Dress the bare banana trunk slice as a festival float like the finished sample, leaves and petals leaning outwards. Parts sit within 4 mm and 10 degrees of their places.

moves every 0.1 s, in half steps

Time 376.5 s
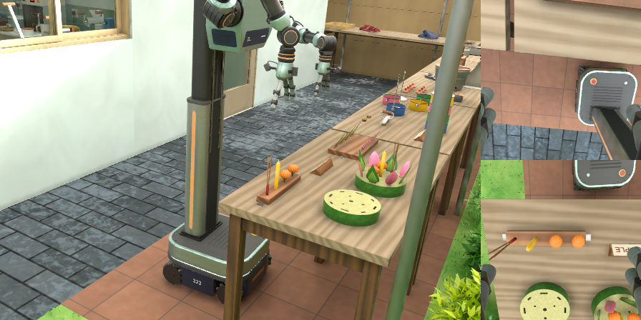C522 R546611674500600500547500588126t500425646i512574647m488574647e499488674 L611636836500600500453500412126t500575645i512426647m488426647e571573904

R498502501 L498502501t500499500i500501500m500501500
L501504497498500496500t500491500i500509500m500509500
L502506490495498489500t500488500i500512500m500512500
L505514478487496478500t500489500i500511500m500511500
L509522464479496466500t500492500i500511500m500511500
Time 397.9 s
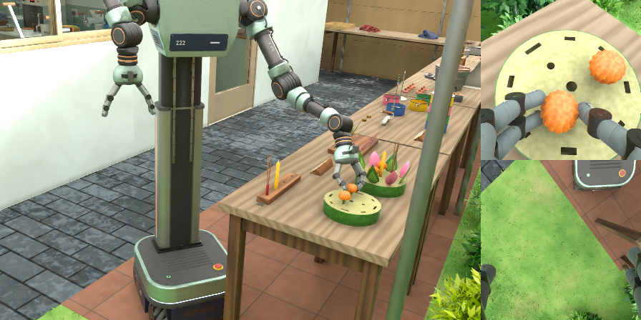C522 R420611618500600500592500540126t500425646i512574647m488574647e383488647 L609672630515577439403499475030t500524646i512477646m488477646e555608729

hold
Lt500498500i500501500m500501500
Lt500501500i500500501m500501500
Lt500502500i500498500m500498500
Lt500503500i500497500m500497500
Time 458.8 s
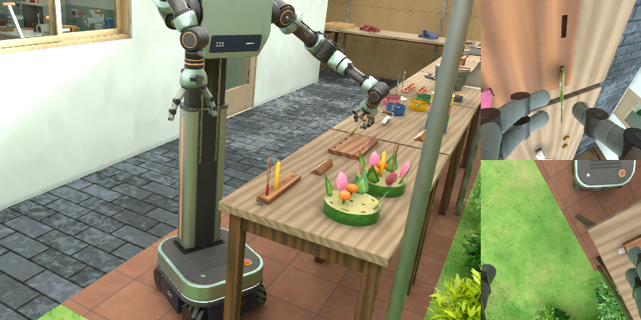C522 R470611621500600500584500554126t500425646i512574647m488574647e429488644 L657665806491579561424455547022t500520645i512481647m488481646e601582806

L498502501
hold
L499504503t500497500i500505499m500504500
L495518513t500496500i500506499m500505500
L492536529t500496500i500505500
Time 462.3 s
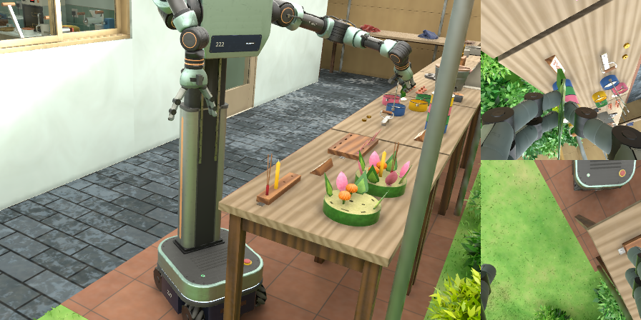C522 R470611621500600500584500554126t500425646i512574647m488574647e429488644 L694612780542571556446470579000t500510645i512493646m488493646e614560803

L499496494
hold
hold
hold
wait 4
B500499497
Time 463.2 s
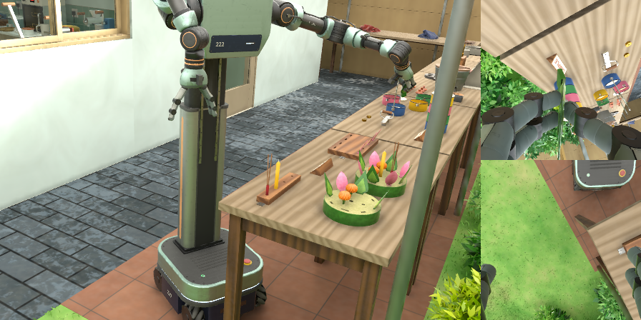C522 R470611621500600500584500554126t500425646i512574647m488574647e429488644 L694612779543571556446470579000t500510645i512493646m488493646e614561803

B502497490
L496500500 B503494478
B505491466
B506488455
B508485446
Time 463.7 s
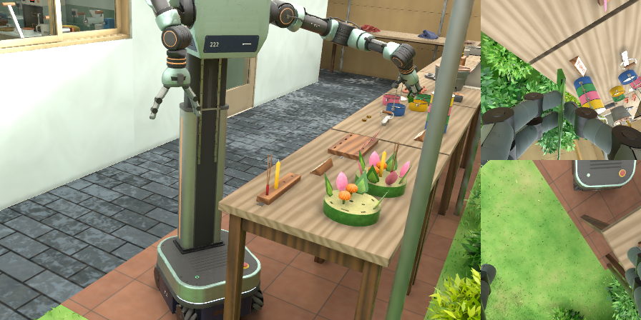C522 R453611619500600500590500544126t500425646i512574647m488574647e418488646 L694612752549571551455470584000t500510645i512493646m488493646e616560787

B509482437
B510480430
B510479424
B510478422
B510477417
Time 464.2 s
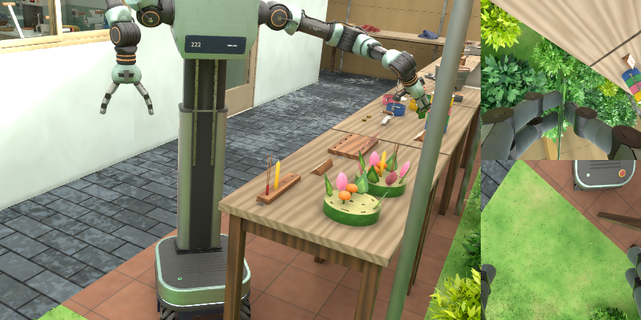C522 R414611622500600500598500519126t500425646i512574647m488574647e387488657 L680612687560571537479470593000t500510645i512493646m488493646e615561743

B510477418
B510478419
B510479424
B510480427
B509483436
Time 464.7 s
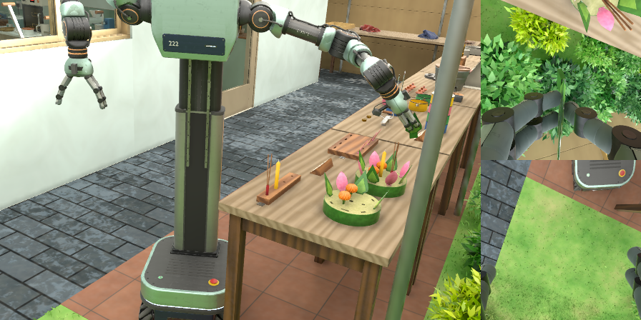C522 R374611637500600500600500491126t500425646i512574647m488574647e358488678 L648612626568571519505470595000t500509645i512493646m488493646e601561697

B508485442
B506487453
B505490464
B504493475
L504502503 B502497487
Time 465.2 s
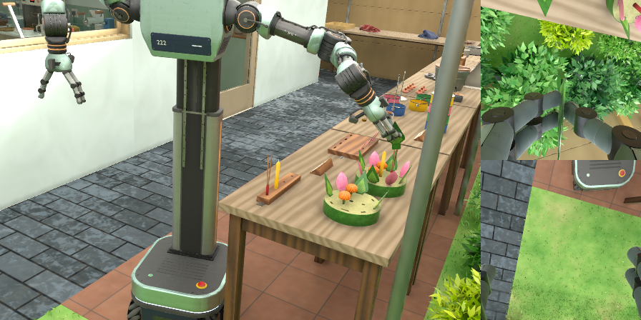C522 R356611649501600500597499477126t500425646i512574647m488574647e344488693 L626612599570571509519470594000t500509645i512493646m488493646e587561674

hold
hold
hold
hold
hold
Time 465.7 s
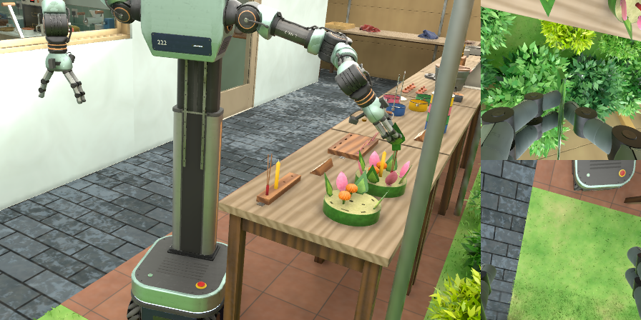C522 R356611649500600500597500477126t500425646i512574647m488574647e344488694 L626612599570571509519470594000t500509645i512493646m488493646e587560673

hold
hold
hold
L495516503501502502500
L484534503503506505500
